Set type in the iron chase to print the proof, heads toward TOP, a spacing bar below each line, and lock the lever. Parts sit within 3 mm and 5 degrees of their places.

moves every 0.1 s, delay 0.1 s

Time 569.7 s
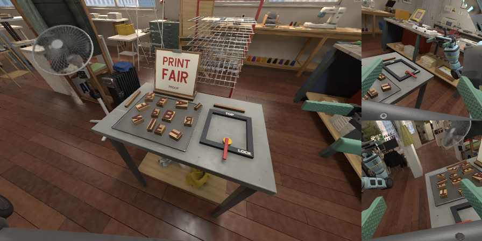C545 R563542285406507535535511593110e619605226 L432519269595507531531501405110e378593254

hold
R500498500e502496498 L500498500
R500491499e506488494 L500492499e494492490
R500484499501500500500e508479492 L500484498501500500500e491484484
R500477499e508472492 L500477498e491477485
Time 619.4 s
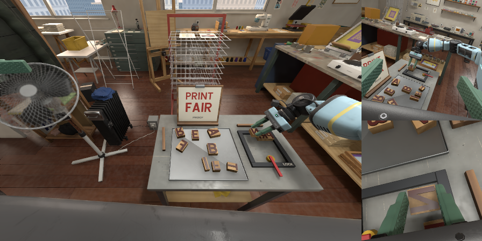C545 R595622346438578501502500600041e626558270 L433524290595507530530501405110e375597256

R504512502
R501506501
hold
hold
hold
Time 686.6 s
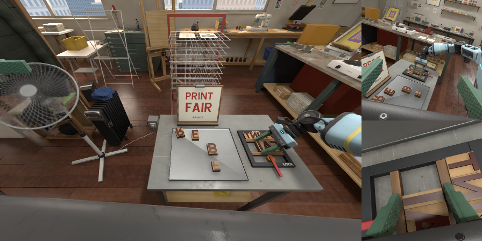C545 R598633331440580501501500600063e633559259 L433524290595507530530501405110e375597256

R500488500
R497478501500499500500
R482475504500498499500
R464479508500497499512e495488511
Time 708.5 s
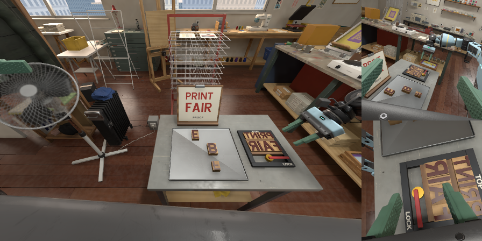C545 R612604322439579498497500600060e640550247 L433524290595507530530501405110e375597257

hold
hold
hold
hold
hold
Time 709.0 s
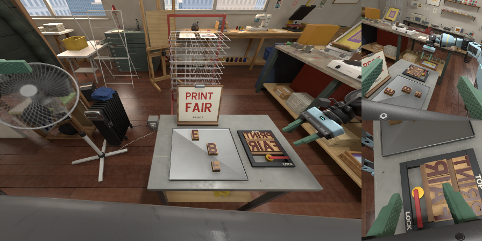C545 R612604322439579498497500600060e640550247 L433524290595507530530501405110e375597257

done
